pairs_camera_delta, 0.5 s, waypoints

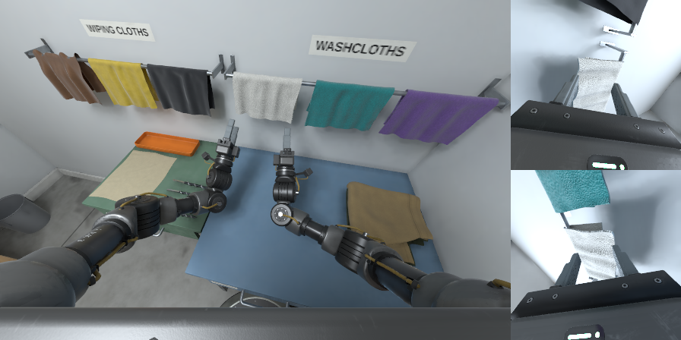R 114 -128 675, 5 -99 15, 9 15 98, 59. L -82 -165 699, 24 -96 13, -10 -16 -98, 60. Base. Head 0 50. Camera 1509, 0 -64 -77

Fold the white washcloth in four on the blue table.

R: position x=+0 y=+10 z=+13 rotation rx=+0.1 ry=-0.1 rz=+0.0 | L: position x=+0 y=+11 z=+13 | base forward=+0 left=+0 turn_left=+0.0
